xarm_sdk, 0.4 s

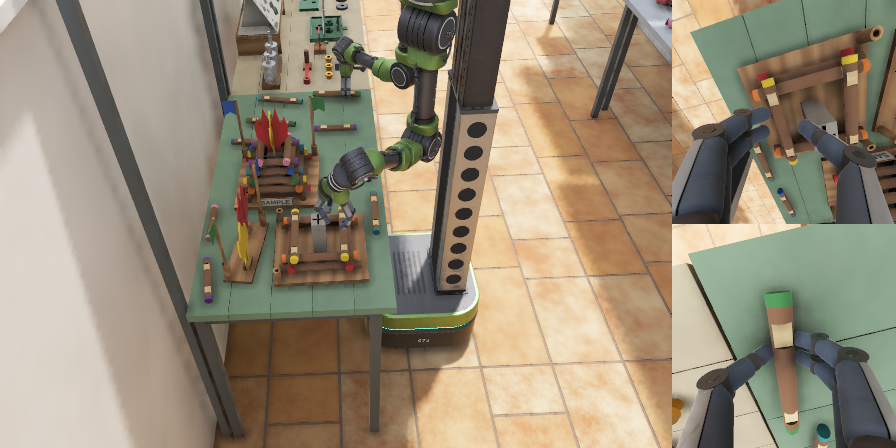R 277 -513 845, 1 10 -100, 12 99 10, 18, tips 0 -18 144, 12 17 146, -12 17 146. L 343 433 1014, 0 0 -100, 94 -35 0, 30, tips 0 25 145, 12 -23 146, -12 -23 147. Base. Camera 325 1640 2203, 1 -71 -71, -100 3 -4
right.set_servo_cartesian([277.5, -512.7, 844.5, 174.4, 0.0, 172.8])
right.set_gripper_position(122)
right.move_thumb(0.0, -17.8, 144.0)
right.move_index(11.5, 17.4, 145.9)
right.move_middle(-11.5, 17.2, 146.3)
left.set_servo_cartesian([342.9, 432.9, 1014.0, -179.9, 0.2, 69.7])
left.set_gripper_position(205)
left.move_thumb(0.0, 24.5, 145.4)
left.move_index(11.5, -23.2, 146.4)
left.move_middle(-11.5, -22.9, 146.8)
base.move(0.0, 0.0, 0.0)

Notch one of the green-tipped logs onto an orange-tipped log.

right.set_servo_cartesian([294.0, -503.1, 923.4, 174.5, 0.0, 170.0])
right.set_gripper_position(21)
right.move_thumb(0.0, 3.6, 134.5)
right.move_index(11.5, 1.9, 139.8)
right.move_middle(-11.5, -0.6, 139.1)
left.set_servo_cartesian([342.7, 433.1, 1013.9, -179.9, 0.2, 69.7])
left.set_gripper_position(204)
left.move_thumb(0.0, 24.6, 145.4)
left.move_index(11.5, -23.5, 146.5)
left.move_middle(-11.5, -22.2, 146.7)
